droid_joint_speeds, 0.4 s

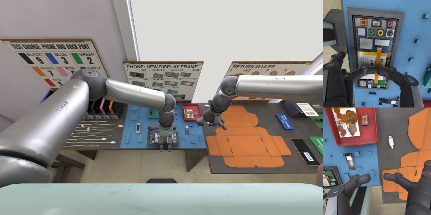R joints 91 48 -117 109 -64 -7 -120, 465 -259 78, 1 1 -100, -1 -100 -1, 27, tips 0 -23 129, 23 102 129, 0 21 131, -23 103 129. L joints 80 4 -115 90 -64 -10 -4, 426 -23 13, -1 0 -100, 100 0 -1, 0, tips 0 8 127, 23 -80 144, 0 -5 129, -23 -83 143. Torso joints 809. Base. Head 0 54. Camera 127 -2 724, 59 0 -81, 0 -100 0

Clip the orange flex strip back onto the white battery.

[0.00, 0.00, 0.00, 0.01, 0.00, 0.00, 0.01, 0.79, 0.000, 0.000, 0.000, 0.000, 0.000, 0.000, 0.000, 0.000, 0.000, 0.000, 0.000, 0.000, 0.03, 0.01, 0.02, 0.05, -0.03, 0.01, 0.03, 1.00, 0.000, 0.000, 0.000, 0.000, 0.000, 0.000, 0.000, 0.000, 0.000, 0.000, 0.002, 0.000, 0.000, 0.000, 0.000, 0.000, 0.00, 0.00]
